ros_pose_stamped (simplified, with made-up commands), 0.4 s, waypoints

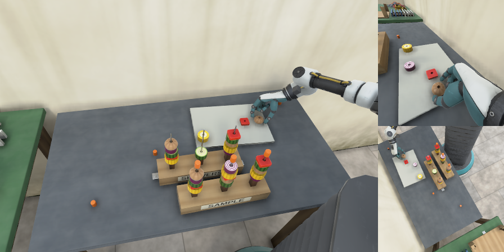R 381 -506 34, 5 52 -85, 100 -9 0, 28, tips 15 17 125, 15 77 125, 6 43 74, -10 40 66, -22 39 59. Base. Camera 327 265 791, 29 -58 -76, -87 -48 4
pose: {position: {x: 0.3809, y: -0.5061, z: 0.0344}, orientation: {x: -0.711, y: -0.649, z: -0.201, w: 0.181}}
gripper: {position: 0.0279}
thumb: {thumb_x: 0.0151, thumb_y: 0.0171, thumb_z: 0.1246}
index: {index_x: 0.0151, index_y: 0.0766, index_z: 0.1254}
middle: {middle_x: 0.0063, middle_y: 0.0434, middle_z: 0.0741}
ring: {ring_x: -0.0099, ring_y: 0.0403, ring_z: 0.0658}
little: {little_x: -0.0216, little_y: 0.0391, little_z: 0.0594}
base: {forward: 0.0000, left: 0.0000, turn_left: 0.000}

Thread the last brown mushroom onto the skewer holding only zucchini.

pose: {position: {x: 0.3809, y: -0.5056, z: 0.0292}, orientation: {x: -0.711, y: -0.650, z: -0.199, w: 0.179}}
gripper: {position: 0.0200}
thumb: {thumb_x: 0.0152, thumb_y: 0.0231, thumb_z: 0.1246}
index: {index_x: 0.0151, index_y: 0.0692, index_z: 0.1254}
middle: {middle_x: 0.0063, middle_y: 0.0432, middle_z: 0.0739}
ring: {ring_x: -0.0099, ring_y: 0.0403, ring_z: 0.0659}
little: {little_x: -0.0211, little_y: 0.0392, little_z: 0.0593}
